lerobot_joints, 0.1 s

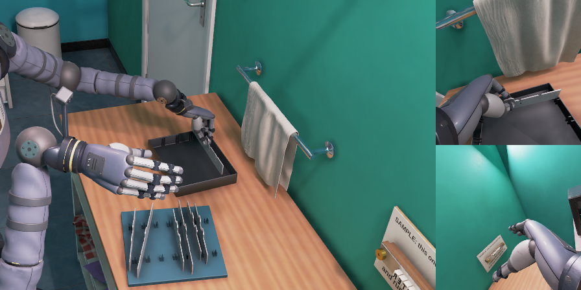R joints 35 44 9 143 22 -94 94, 498 -332 536, 88 35 -33, 45 -85 29, 96, tips 15 -12 123, 21 106 124, 4 106 125, -13 107 122, -28 104 102. L joints 32 40 -32 81 27 -54 59, 659 342 89, 21 -25 -95, -87 -49 -6, 0, tips 15 -41 124, 16 -53 125, 6 -45 63, -10 -43 56, -22 -42 51. Torso joints 722. Base. Camera 476 -1192 1227, 11 79 -60, 99 -8 8
{"right_j1.pos": 34.8, "right_j2.pos": 43.8, "right_j3.pos": 9.2, "right_j4.pos": 142.6, "right_j5.pos": 22.4, "right_j6.pos": -93.9, "right_j7.pos": 93.8, "right_grip.pos": 100, "right_thumb_x.pos": 14.9, "right_thumb_y.pos": -12.0, "right_thumb_z.pos": 123.1, "right_index_x.pos": 21.1, "right_index_y.pos": 105.6, "right_index_z.pos": 124.2, "right_middle_x.pos": 3.9, "right_middle_y.pos": 106.3, "right_middle_z.pos": 125.3, "right_ring_x.pos": -12.6, "right_ring_y.pos": 106.7, "right_ring_z.pos": 121.6, "right_little_x.pos": -28.2, "right_little_y.pos": 104.4, "right_little_z.pos": 102.2, "left_j1.pos": 31.8, "left_j2.pos": 40.4, "left_j3.pos": -31.9, "left_j4.pos": 81.4, "left_j5.pos": 26.5, "left_j6.pos": -54.2, "left_j7.pos": 59.4, "left_grip.pos": 0, "left_thumb_x.pos": 14.6, "left_thumb_y.pos": -40.8, "left_thumb_z.pos": 124.1, "left_index_x.pos": 16.4, "left_index_y.pos": -52.8, "left_index_z.pos": 125.3, "left_middle_x.pos": 6.3, "left_middle_y.pos": -45.0, "left_middle_z.pos": 62.6, "left_ring_x.pos": -10.4, "left_ring_y.pos": -42.6, "left_ring_z.pos": 55.9, "left_little_x.pos": -22.1, "left_little_y.pos": -42.1, "left_little_z.pos": 51.1, "t1.pos": 722.4, "forward.pos": 0.0, "left.pos": 0.0, "turn_left.pos": 0.0}

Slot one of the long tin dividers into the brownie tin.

{"right_j1.pos": 34.8, "right_j2.pos": 43.7, "right_j3.pos": 9.2, "right_j4.pos": 142.5, "right_j5.pos": 22.4, "right_j6.pos": -93.8, "right_j7.pos": 93.8, "right_grip.pos": 100, "right_thumb_x.pos": 14.9, "right_thumb_y.pos": -12.0, "right_thumb_z.pos": 123.1, "right_index_x.pos": 21.1, "right_index_y.pos": 105.6, "right_index_z.pos": 124.3, "right_middle_x.pos": 3.9, "right_middle_y.pos": 106.3, "right_middle_z.pos": 125.3, "right_ring_x.pos": -12.6, "right_ring_y.pos": 106.7, "right_ring_z.pos": 121.6, "right_little_x.pos": -28.2, "right_little_y.pos": 104.3, "right_little_z.pos": 102.2, "left_j1.pos": 31.5, "left_j2.pos": 39.6, "left_j3.pos": -32.0, "left_j4.pos": 80.6, "left_j5.pos": 25.2, "left_j6.pos": -53.5, "left_j7.pos": 60.0, "left_grip.pos": 0, "left_thumb_x.pos": 15.8, "left_thumb_y.pos": -50.8, "left_thumb_z.pos": 120.6, "left_index_x.pos": 17.5, "left_index_y.pos": -43.4, "left_index_z.pos": 121.7, "left_middle_x.pos": 6.3, "left_middle_y.pos": -45.0, "left_middle_z.pos": 62.5, "left_ring_x.pos": -10.6, "left_ring_y.pos": -42.9, "left_ring_z.pos": 55.7, "left_little_x.pos": -21.8, "left_little_y.pos": -42.1, "left_little_z.pos": 51.2, "t1.pos": 722.5, "forward.pos": 0.1, "left.pos": 0.0, "turn_left.pos": 0.0}
